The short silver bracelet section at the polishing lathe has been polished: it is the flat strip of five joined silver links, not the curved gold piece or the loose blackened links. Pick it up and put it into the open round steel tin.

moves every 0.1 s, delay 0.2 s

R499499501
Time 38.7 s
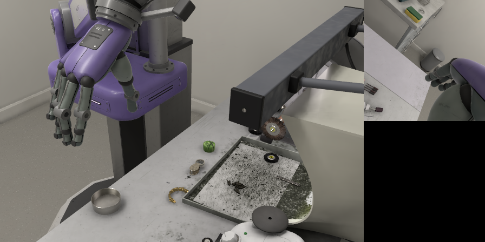C532 R472565365500600500440500420093t515490622i521603619m504605623r487605619l472601598e476525411

hold
R499500501
Re501500500
Re500499500
Re501499500
Re500499500
Re500498500
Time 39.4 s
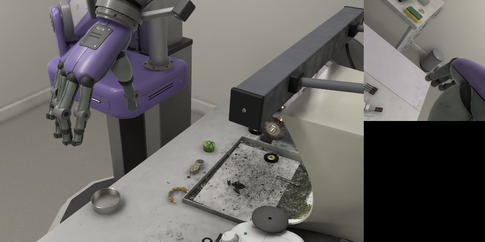C532 R472565365500600500440500420093t515490622i521603619m504605623r487605619l472601598e476524411

Re500498500
Re500498500
R499500500e500497500
Re500496500
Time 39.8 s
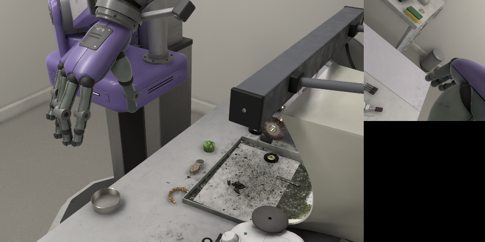C532 R472565365500600500440500420093t515490622i521603619m504605623r487605619l472601598e476523411

Re500497501
Re500497501
Re500497501
Re500497500
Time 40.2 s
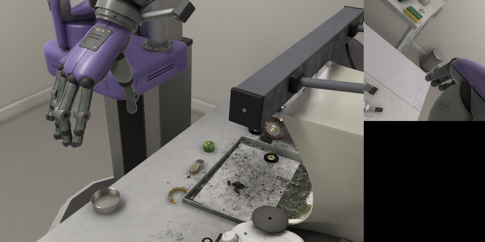C532 R472565365500600500440500420093t515490622i521603619m504605623r487605619l472601598e476522412

Re500496501
R500498501e501496500
Re500496500
Re501496500
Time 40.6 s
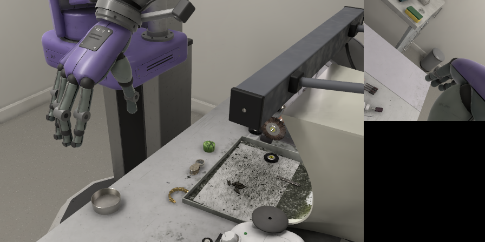C532 R472565365500600500440500420093t515490622i521603619m504605623r487605619l472601598e476521412

Re500496500
Re500496500
hold
Re500498500
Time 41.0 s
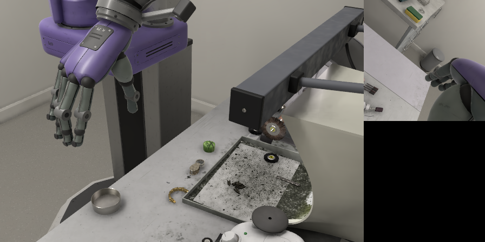C532 R472565365500600500440500420093t515490622i521603619m504605623r487605619l472601598e476519413

R499498501
hold
hold
R499498500
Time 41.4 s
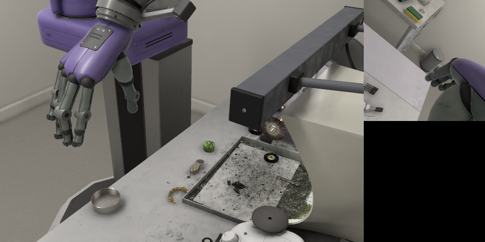C532 R472565365500600500440500420093t515490622i521603619m504605623r487605619l472601598e476518413

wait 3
Rm500499500
Ri498500500m500485501r500493502l500498501
Ri496500500m500461494r500464501l501481507
Ri495500500m501443477r501442485l504457503
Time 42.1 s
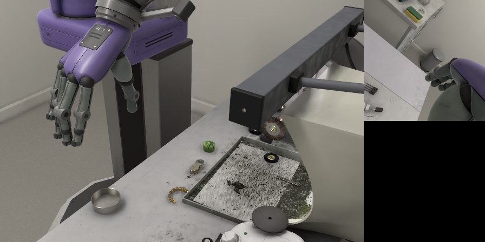C532 R472565365500600500440500420093t515490622i521603619m504604623r487605620l472601598e476518413

Rm502450466r503440464l509440482
Rm502471471r504463462l509453467
Rr503485473l507475471
Rm501497494r501498490l502495487
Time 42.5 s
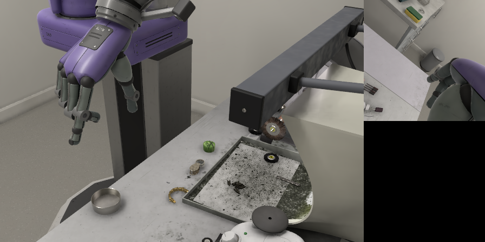C532 R472565365500600500440500420071t515490622i516603619m505547604r489547607l475557602e476518413

Rr500498494l502498494
R502504503t500504500i499497501l501499497
R506512507500498499500t500508500i499494502r500499497
R511523511500497499500t500510500i500491503
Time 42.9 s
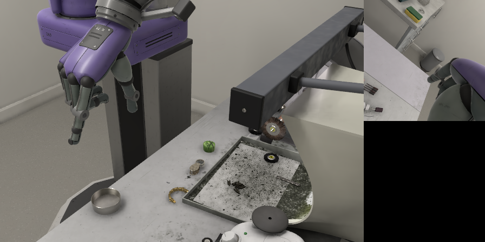C532 R472565365500600500440500420065t515490622i516603619m507536587r491532580l481533572e476518413

R515531514501495498500t500510499i500490502
R520537516502494498500t500510496i500490497
R523542518502494497500t500511489i500490491
R525543519502494497500t500510487i500490486
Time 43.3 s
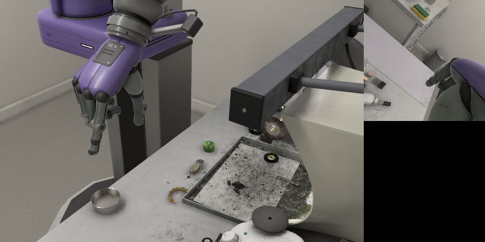C532 R476574369501600501444501417050t515501622i515594621m507536587r491532578l481532571e478525416

R527543520502494497500t501509489i501490487
R529540521502494497500t501509493i501490492
R531539523501495497500t502510495i502490497
R533535525501496497500t501510497i501491499
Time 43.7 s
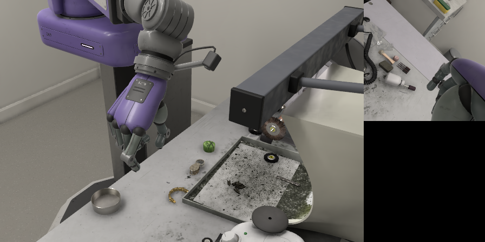C532 R487592376504600504451505413029t516514609i515580608m507536587r491532578l481532571e483538422

R534532527500497496500t501510499i501495500
R536528529499497496500t500503500i500495500
R538525530498498496500t500501500i500496500
R540521530498497495500t500500499
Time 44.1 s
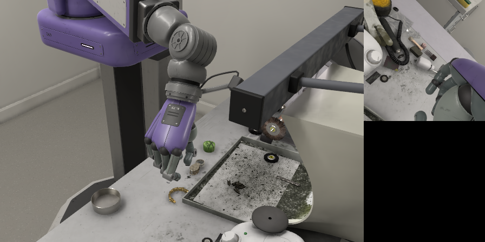C532 R503609387508600504457508410010t517528604i517569605m507536587r491532578l481532571e494553433

R541519531497496494500t500502499
R542516531496495493500t500500499i500498499m500500499
R543514529495493492500t500503499i501495498m500499497r500499497l501500497
R542511525495489490500t500499500i500500499m499500500r500499500l501500500
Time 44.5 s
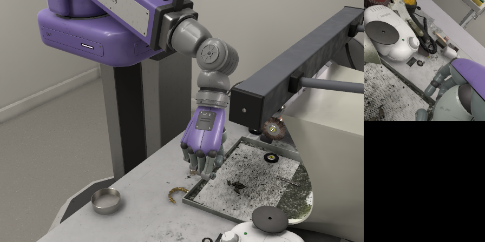C532 R521618400515599500462506408007t517529604i518565605m507536587r491532578l481532571e504561445

R540509522495486489500t500501501i500502501
R534506516495486490500r500500501
R526504510496486491500
R519502505498487492500
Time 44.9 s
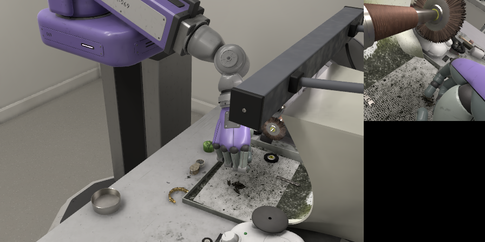C532 R538623410527596496477502403006t517529604i518565605m506536587r491531578l482532570e509567454

R513501501499489493500
R509501499499492495500
R506500499499494496500
R503499500499496498500
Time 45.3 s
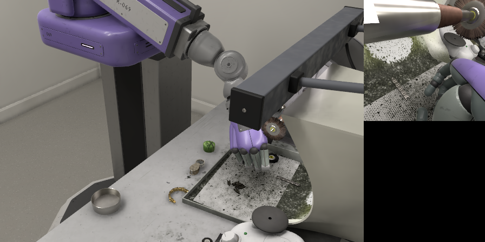C532 R547624412537593498494501400006t517530604i518565605m506536587r491531578l482532570e507569454

R500499500500498499500
hold
hold
hold
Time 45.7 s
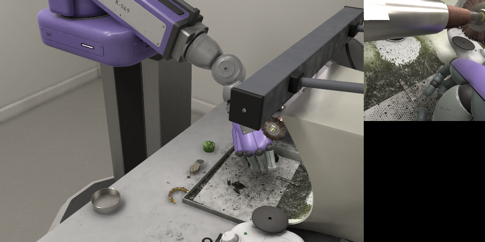C532 R548624412539592500499500400006t517530604i518565605m506536587r491531578l482532570e507570454

hold
hold
R498498500
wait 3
R504501497500500498500t500502500i500498499
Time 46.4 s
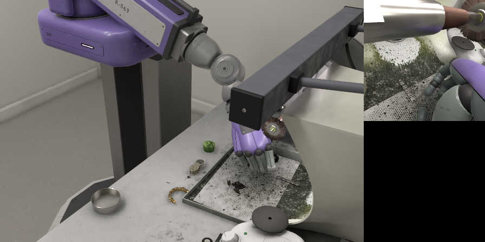C532 R548624412539592500499500400006t517530604i518565605m506536587r491531578l482532570e507569454

R509503494500501495500t500502499i500497499r500500499
R511504492500502494500t501505497i501494497m501499497r500500497l501500498
R509504493500502494500t500500499i500499500m501500500r500501500l500501500
R507506494499501495500t500503499i500497499m500500499r500500499l501500499
R506508495499501496500t500499501i500502501m500501502r500500501l500501501
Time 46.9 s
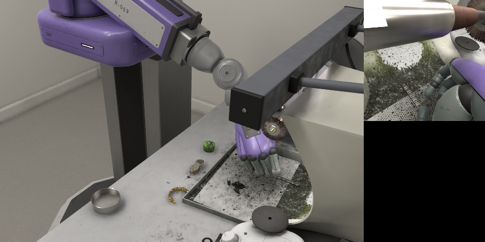C532 R552625409545590499497500400000t518533603i519561604m506536585r492531577l482532569e509572451

R504508497t500499501
R502507498i500502501
R500506500
R499504500
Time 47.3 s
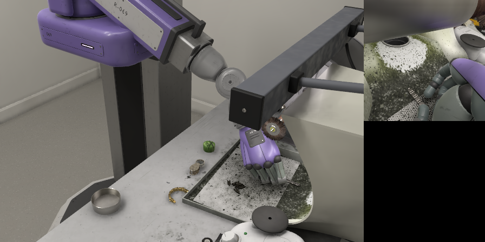C532 R555629407548587498496500400002t518533603i519562604m506537587r492531578l481533570e510576450

R499502500
Ri499500500
hold
Rt500500501
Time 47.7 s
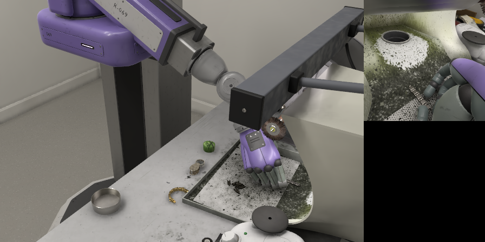C532 R555630407549587498496500400003t518532603i519563604m507537587r492531578l481533570e510577450

hold
Ri500501501
Ri499501501
Rt500501501i500500501
